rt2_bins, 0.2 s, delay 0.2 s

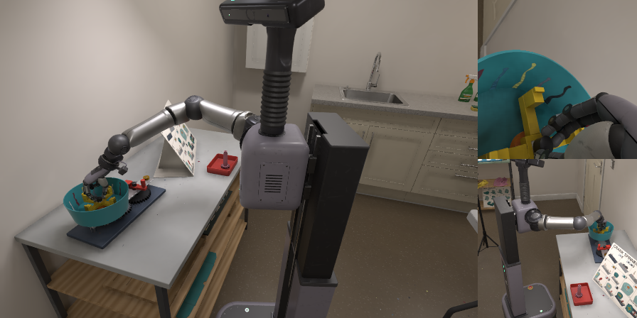R 612 -105 131, 0 0 -100, 90 43 0, 12, tips 13 26 104, 21 51 106, 6 51 106, -9 34 49. Base. Camera 136 623 688, 0 -88 -47, -100 -1 3

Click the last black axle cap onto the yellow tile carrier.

0 128 128 128 128 128 128 180 128 125 128 128 132 128 128 132 128 128 128 130 128 128 128
